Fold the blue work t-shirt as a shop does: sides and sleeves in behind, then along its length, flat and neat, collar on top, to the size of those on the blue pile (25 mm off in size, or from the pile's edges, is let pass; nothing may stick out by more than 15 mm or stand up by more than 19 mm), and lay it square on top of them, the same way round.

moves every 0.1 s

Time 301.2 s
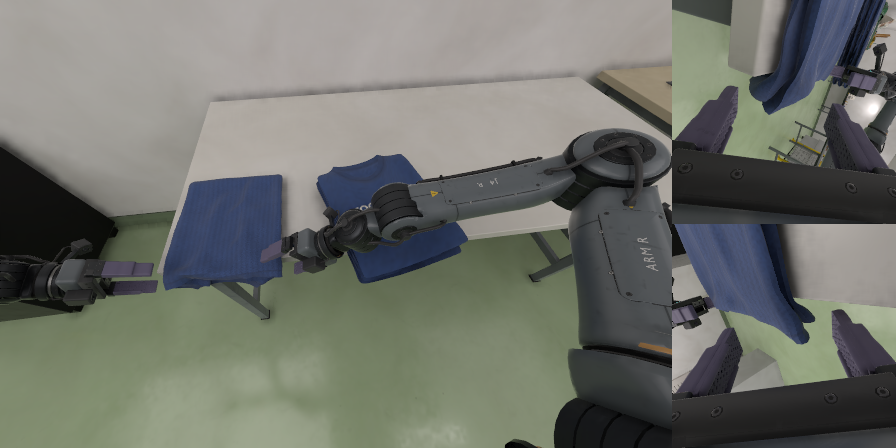C557 R467623302421561497561579503087e594557309 L398623292587546519544411510084e376564211 E477557

R489509500500500501500 L510506503501500498500
R489509500500500501500 L511506503501500497500
R489508500e488504504 L511506503501500497500
R488508499500500501500e488502504 L511506502501500498500
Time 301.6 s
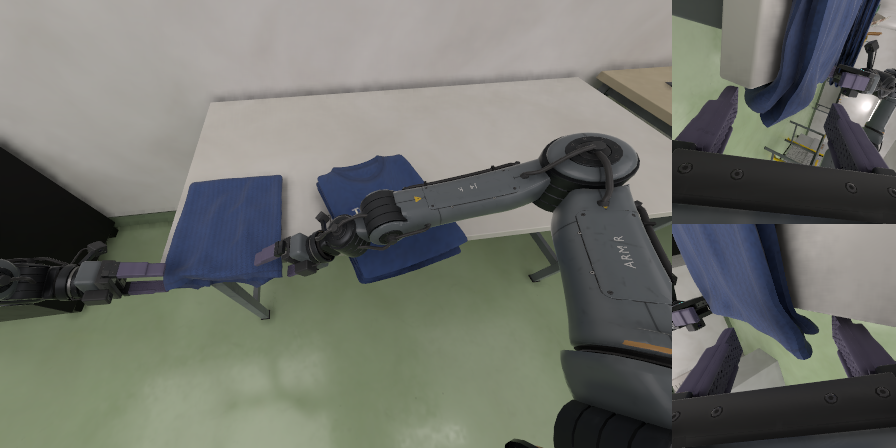C557 R462628302420560497560580503087e589561311 L403626294589542520541409509084e375569210 E477557

R488507500 L512505502501500498500
R489508500 L511504503500500498500
R489506499500500501500 L511503503500500498500
R489505500 L510503503501500498500
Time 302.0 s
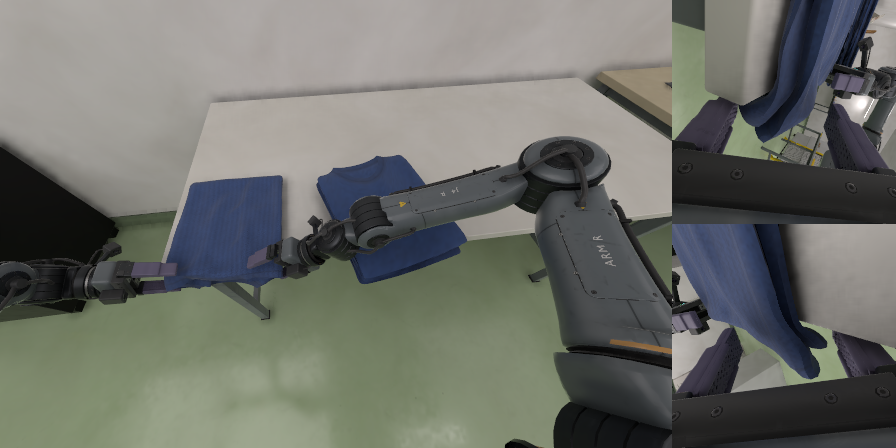C557 R456631301419559497559581503087e584563312 L408628295590539520538408508084e375572210 E477557

R491505500 L509503502501500498500
R492504500 L508502501500500498500
R496502500 L505501501
hold
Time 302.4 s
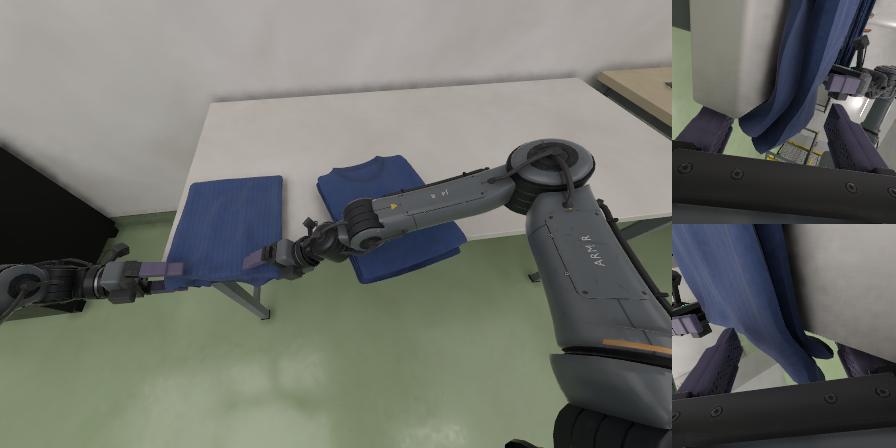C557 R454633301419559497559581503087e580564313 L411629295591537520536407508084e375575209 E477557

R500500500
hold
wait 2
R501497500500500500485 L499500500500500500482
R503495500500500500467 L498499499500500500466
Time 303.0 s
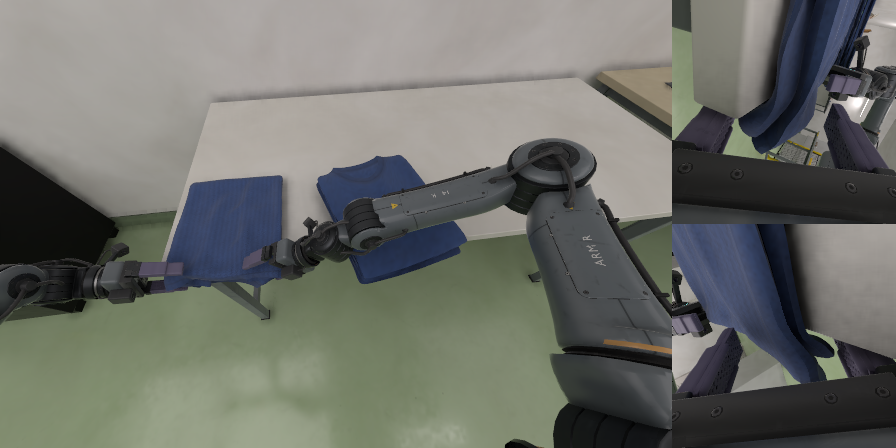C557 R454632301419559497559581503087e580564313 L410629295591537520536407508084e375575209 E477557

R504494500 L498499499
R504494500500500500460 L498498500500500500460
R504495500500500500460 L498498500500500500464
R503495501500500500460 L498498500500500500466
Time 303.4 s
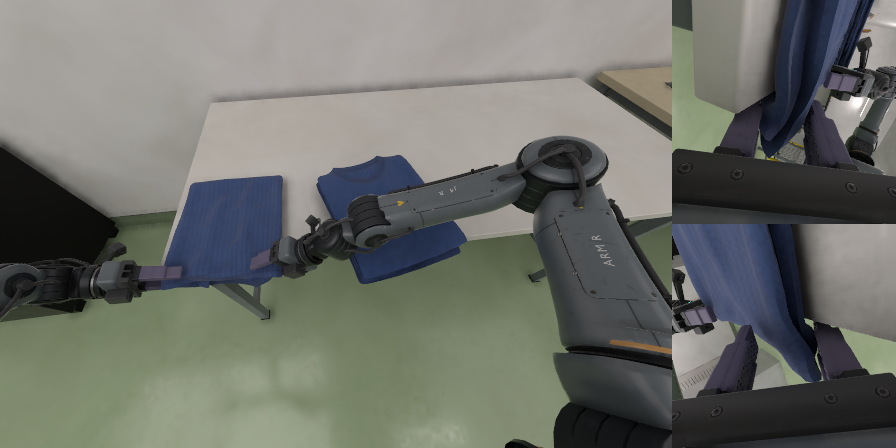C557 R456629301419559497559581503047e583563312 L410628295591537520536407508034e375574209 E477557

R503495501500500500467 L499498500
R503496500500500500490 L500498500500500500490
R503499500500500500490 L499500499500500500490
R503500500499500500490 L498501499500500500491
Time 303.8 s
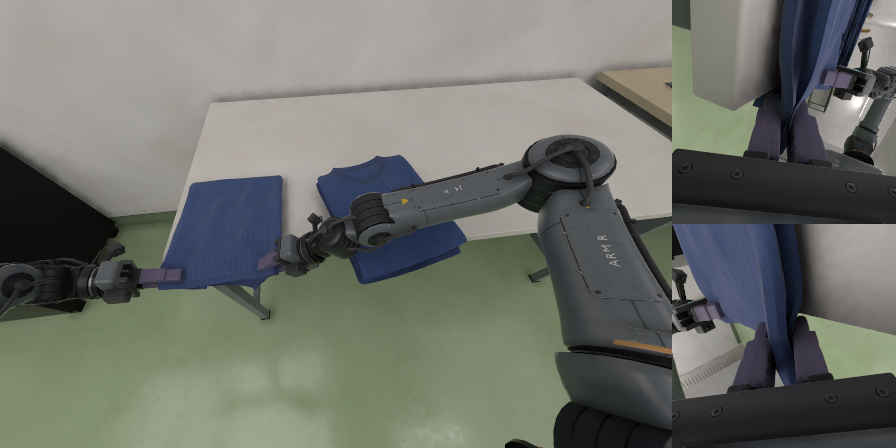C557 R457628302419559497559581503022e584562312 L409628295591537520536407508011e375573209 E477557

R503501500499500500490 L497502499500500500493
R502502500500500500490 L498502500500500500494
R501501500500500500490 L499502500500500500495
R501501500500500500493 L500501500500500501495
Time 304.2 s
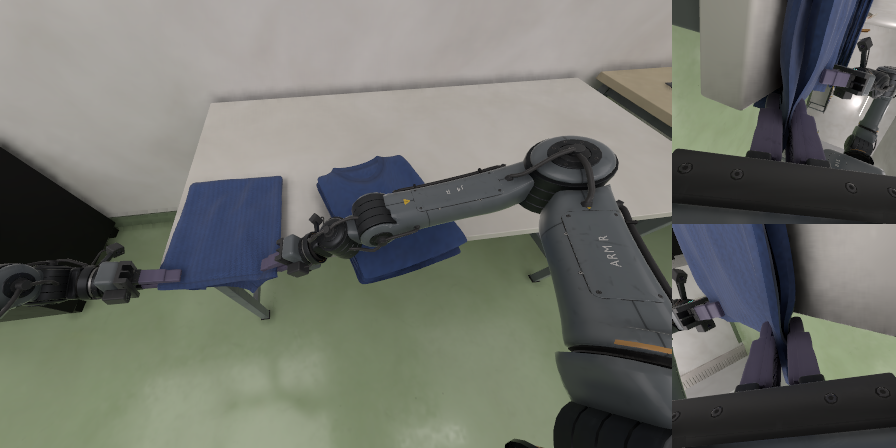C557 R458628302419559496559581502013e585562312 L409628295591537520536407508011e375574210 E477557

R501501500500500500493
R501501499500500500493
R500500500500500500492
R500500500500500500492
R500500500500500500492
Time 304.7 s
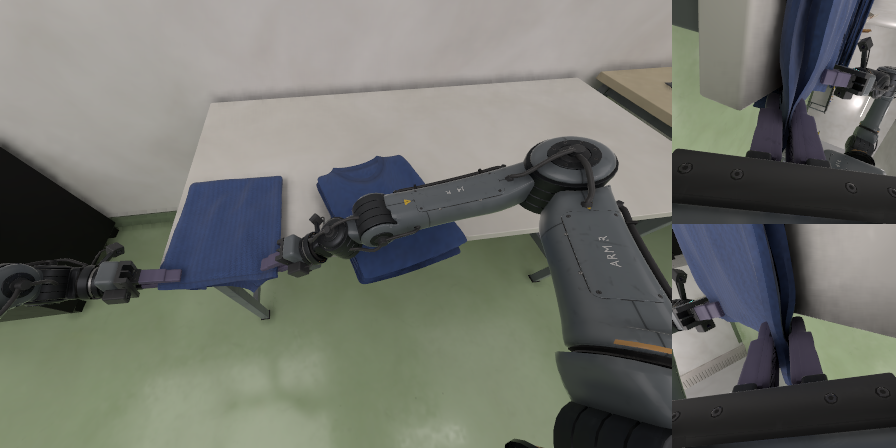C557 R458629302419559496559581502016e585563312 L409628295591537520536407508011e375573210 E477557

hold
R501501500500500499495
R501502500500500499495
hold
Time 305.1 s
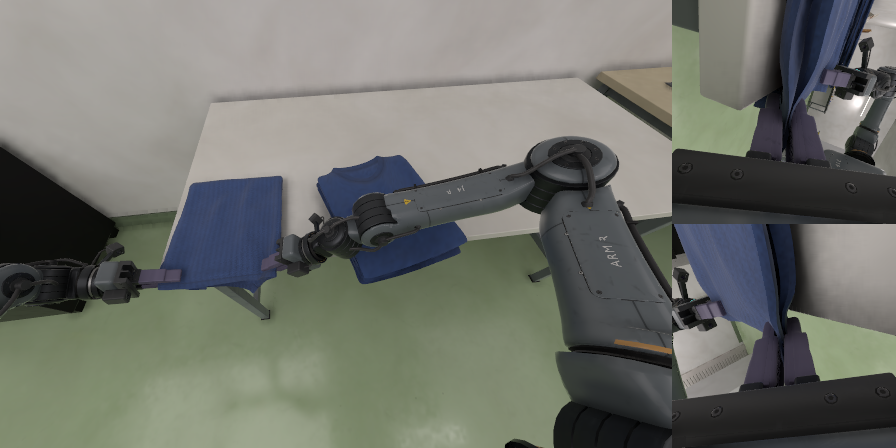C557 R458628302419558496558581503009e585562311 L409628295591537520537407508011e375573210 E477557

hold
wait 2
R502500500498502499500 L500499499498499499500
R502498500495503500500 L500497499495498498500
R501496500494504501500e502498499 L500495500493498498500
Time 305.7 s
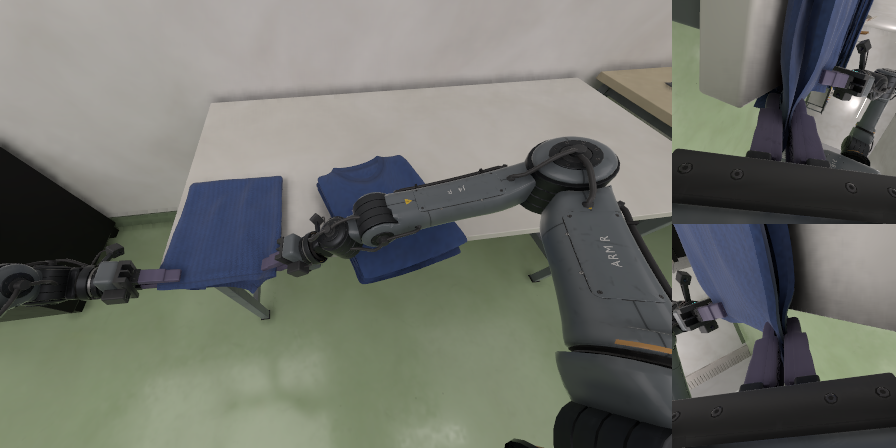C557 R458627302418558496558582499009e586563311 L409628295591537520535407512011e375574209 E477557

R501494500493504501500 L500493500493498498500
R501493500493505501500 L500492500493497497500
R500492500492505502500 L500491500492497497500
R500491499491505503500 L499491500491497496500
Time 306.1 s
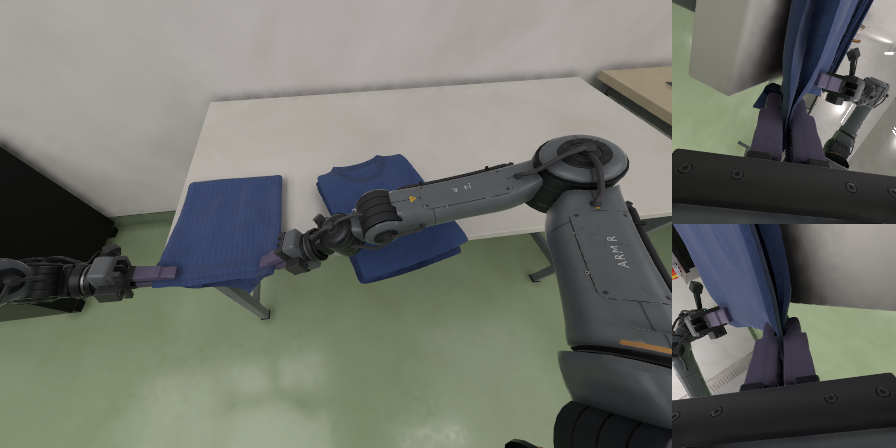C557 R458624301417555496555582486008e588562311 L409624295592535519530408524011e375573210 E477557

R500489500491506503500 L499490500491497496500
R500488500491506503500 L500488500490497496500
R501488500490506503500 L500487500489496496500
R501487501488506504500 L500487500488496495500
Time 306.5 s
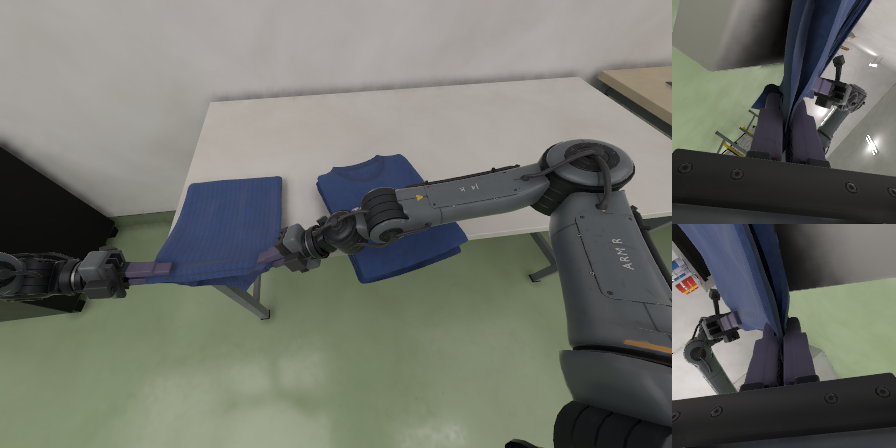C557 R458619301414552496551581472008e591563310 L409619295593533519524410537011e375572210 E477557

R500486500488506504500 L500486499488496495500
R500484500487506505500 L500483500488497494500
R500482501486506505500 L499483500487497494500
R500481501486506506500e509501497 L499482501485496493500e500493501
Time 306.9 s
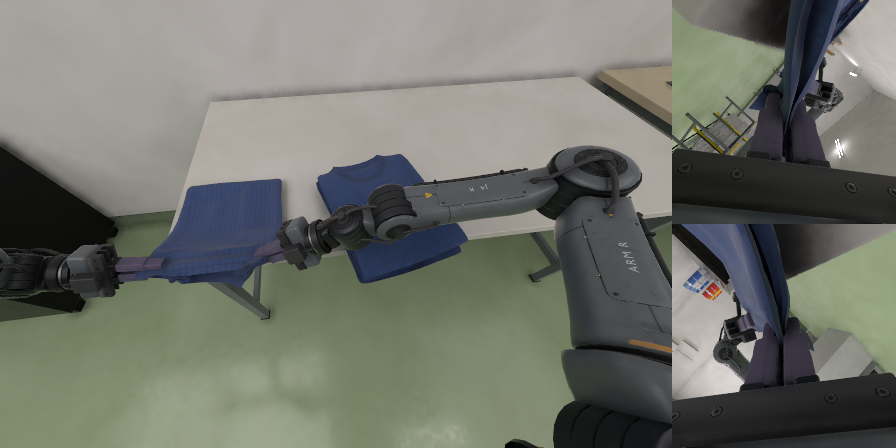C557 R458612302410544494540576449008e594565309 L409612295594528518513418556011e376570212 E477557

R500479501485506506500 L499479501485496493500e499491498
R501479500484505507500 L499478500485497493500e500490498
R501478501484505507500 L499478500485497492500e500493500
R500476502484504507500 L500477501485497492500e501494503
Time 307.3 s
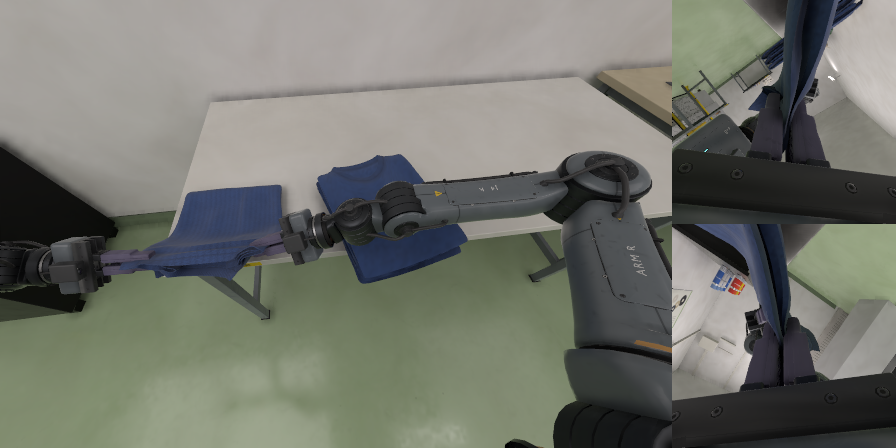C557 R458603302406533493528565429008e598566308 L408603295596521517501433574011e375567212 E477557

R500476501484503506500 L500476502486498493500e502492503
R500476502485503505500 L500476502487499494500e500491501
R500476501486503504500 L500476501487499495500e501490500
R500476501487503504500 L499476501487499495500e500490499
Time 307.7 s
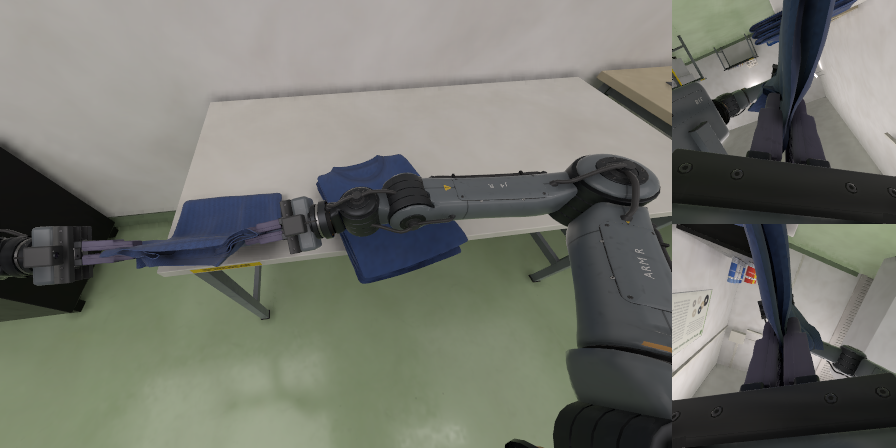C557 R458592303403523491520549415008e601567307 L409592296597516516494450586011e376563212 E477557

R500476501488502504500 L499476501488499495500e502490502
R500475502488501503500 L500476501489499496500e502490503
R500475502488501503500 L500475502489499496500e502490502
R500476502489501503500 L499475502489500496500e503487503
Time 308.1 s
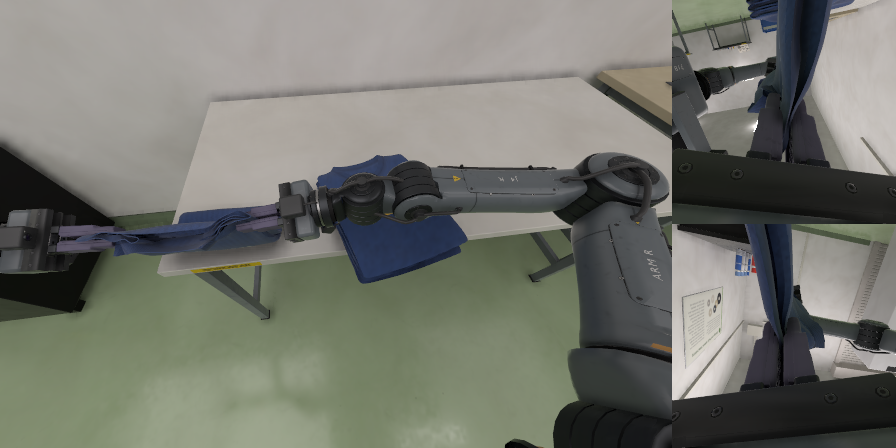C557 R458581303402517489516533407008e602566306 L408581297598512515490466594011e377558213 E477557

R500475502489501503500 L499475502489500497500
R500475503489500502500 L500475502491500497500
R500475503490500502500 L500475502492500497500
R500476502492500502500 L499476502492500498500e502490500
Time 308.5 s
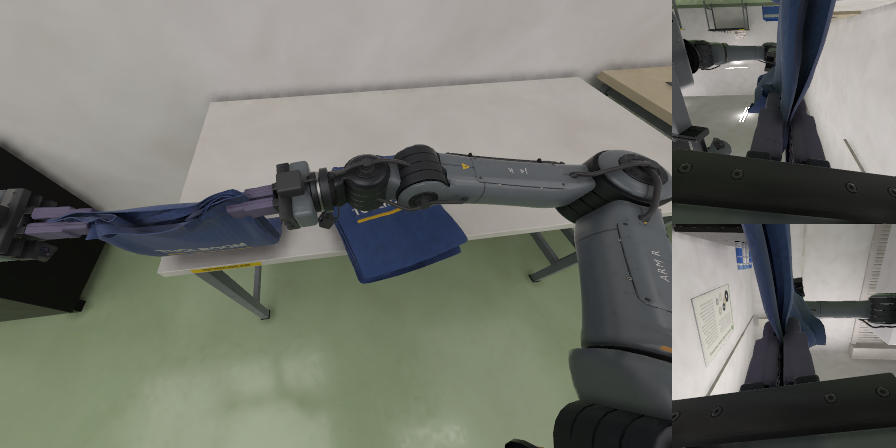C557 R458570304401511488514518403008e602564306 L408570297599510513489481597011e378552215 E477557

R500476501493501501500 L499476501492500498500
R500476500494501501500 L500477500494499498500
R500477500495500500500 L500478500495499499500
R500478500496500500500 L500478501496500499500
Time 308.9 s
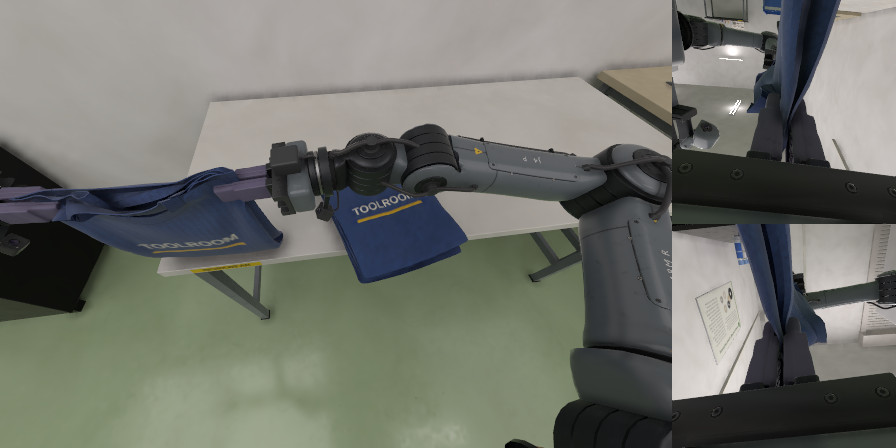C557 R458560304401509487513509401008e602561306 L408560298599509513488491599011e379548214 E477557

R500479501496500500500e499488499 L500478501497500499500
R501479500497500500500 L500480500497500499500e501494497
R501479500497501500500 L501480499497500500500
R501481500497501500500 L501481499497499500500
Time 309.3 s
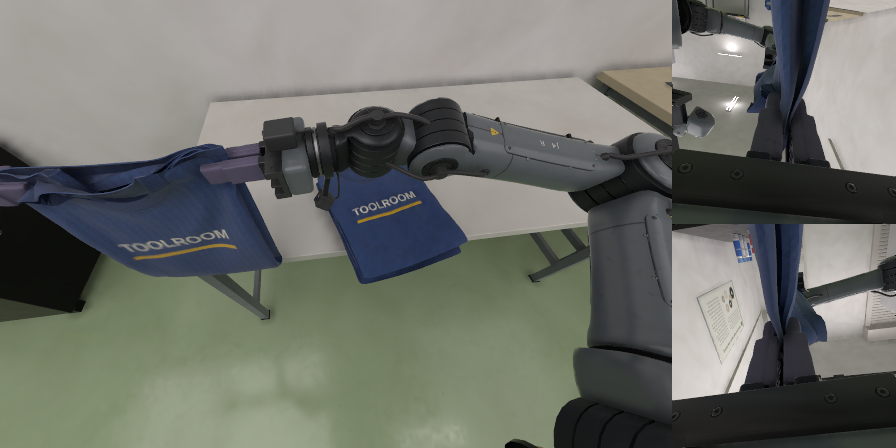C557 R458551305401508487513504401008e602557306 L408551298599509512488495599011e380545214 E477557

R501482500498500500500 L501481500497499499500
R502483500498500499500 L501482500498500499500
R502483499 L501483500
R501485499499500500500 L501485499499500500500
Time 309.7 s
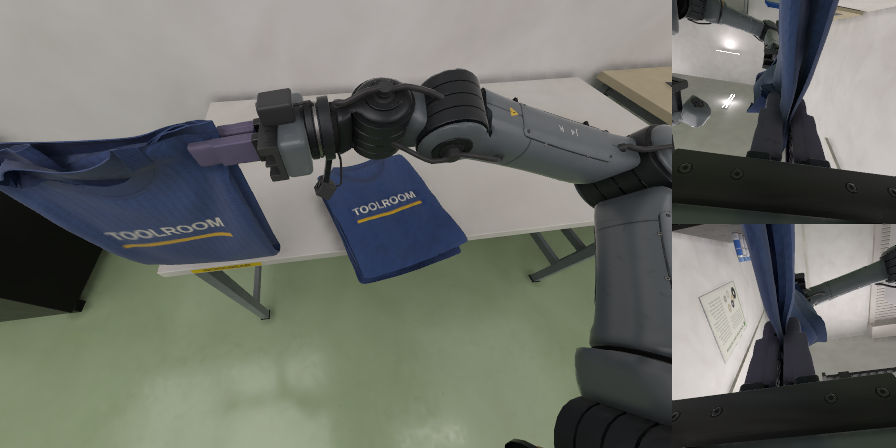C557 R458543304401509487513501401008e601554305 L409543298599509513487498599011e381541214 E477557

R501486499499500500500 L501486499498500500500e500497498
R501487500499500500500 L501487500
R502488500499500500500 L501488500
R502489500 L501489500
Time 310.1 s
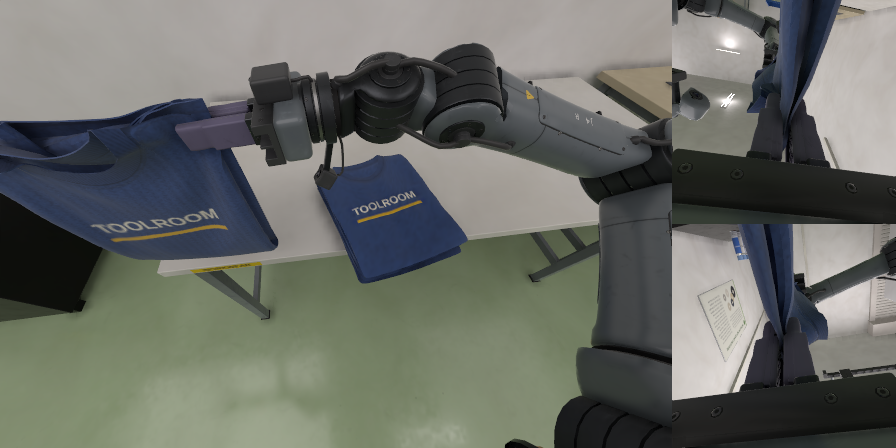C557 R459537304401509487513500401008e601552305 L410537298599509513487500599011e382539214 E477557

R501490500 L500491499
L500495499
L499498500
hold
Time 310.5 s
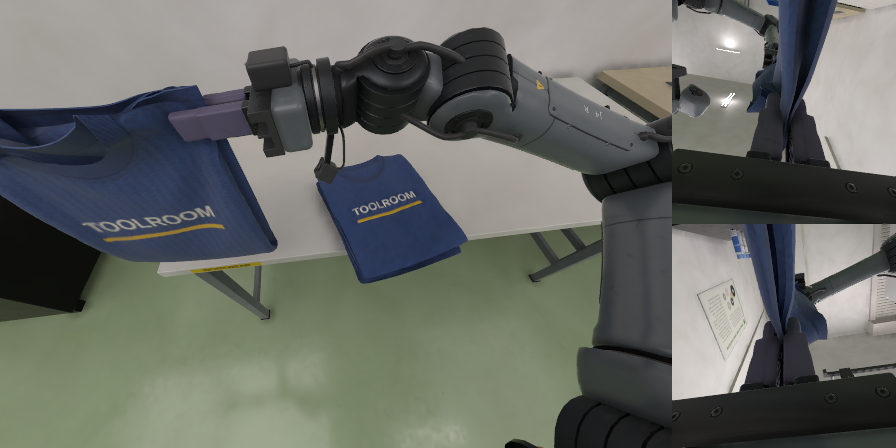C557 R459535304401509487513500401008e601550305 L410534297599509513487500599011e382538214 E477557

L500500500
hold
hold
R501500500
